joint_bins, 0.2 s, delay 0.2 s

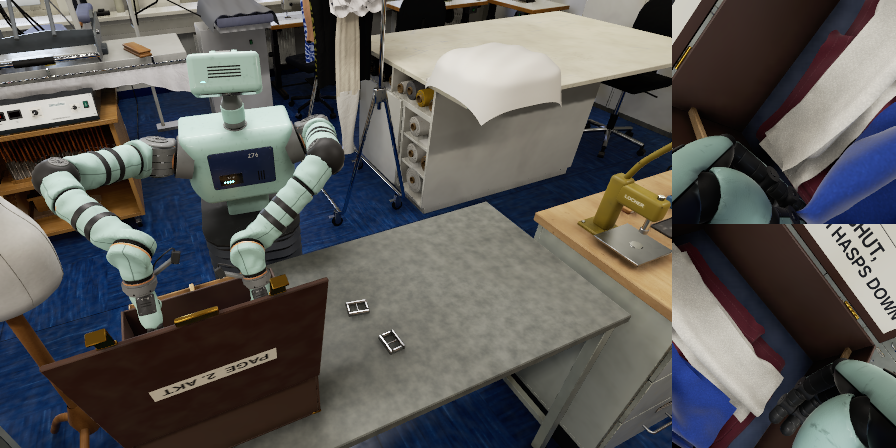R joints 109 65 -101 88 119 -79 60, 564 -249 191, -36 -13 -92, 92 7 -38, 22, tips 13 22 104, 18 57 106, 3 56 105. L joints 117 22 -113 80 113 -69 106, 534 -19 102, -27 6 -96, -96 -13 26, 0, tips 10 -33 105, 18 -38 104, 3 -41 106. Torso joints 225. Base. Camera 1261 -24 935, -77 20 -61, 27 96 -2

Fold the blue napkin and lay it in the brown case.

128 128 128 128 128 128 128 70 128 128 128 128 128 128 128 128 128 133 125 122 131 108 132 144 0 128 128 128 128 128 128 128 128 128 128 128 128 128
